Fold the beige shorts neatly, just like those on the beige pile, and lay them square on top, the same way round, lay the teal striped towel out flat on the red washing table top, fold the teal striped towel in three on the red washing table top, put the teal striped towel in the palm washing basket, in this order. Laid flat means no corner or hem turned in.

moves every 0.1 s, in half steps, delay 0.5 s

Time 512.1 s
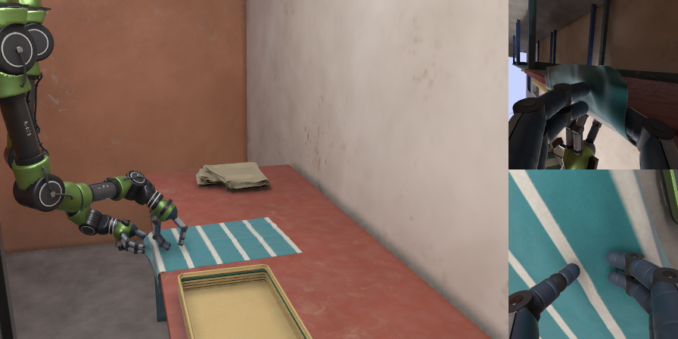C516 R435677651526597498404526508028t500477646i512522646m488523646e358608582 L404691676574526438565500576004t500510645i512489646m488489646e309607669

Rm500502502 Lt500501500
Lt500502501i500499501m500499501
hold
Rm500502501
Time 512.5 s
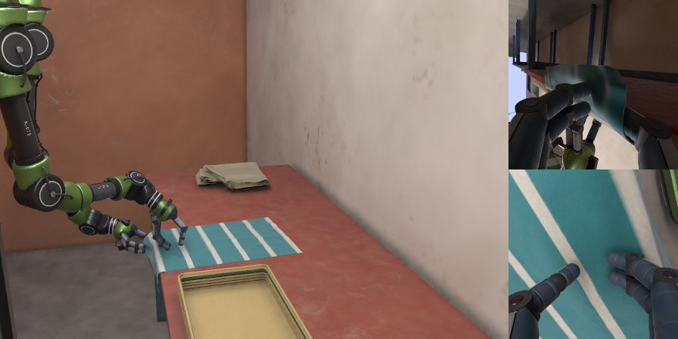C516 R435677651526597498404526508028t500477646i512522646m488523646e358608582 L404691676574526438565500576000t500508644i512491646m488491646e309607669

hold
Li500499500m500499500
Ri500503502
Lt500501501
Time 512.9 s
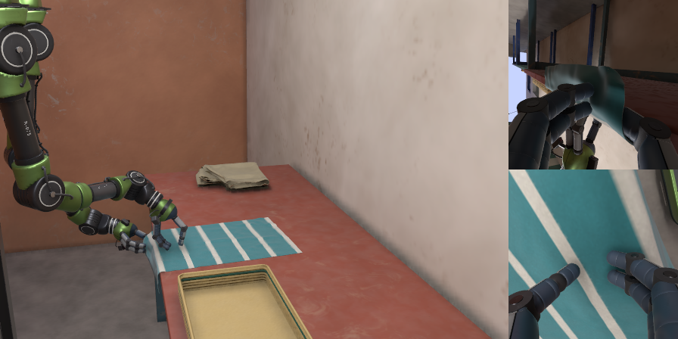C516 R435676651526597498404526508028t500477646i512523647m488522647e358608582 L404691676574526438565500576000t500508644i512492646m488492646e309607669

L496502500i500499501
Ri500503501 L494504503
Rm500502500 L493506505
L491506505
L491506505
L490508503
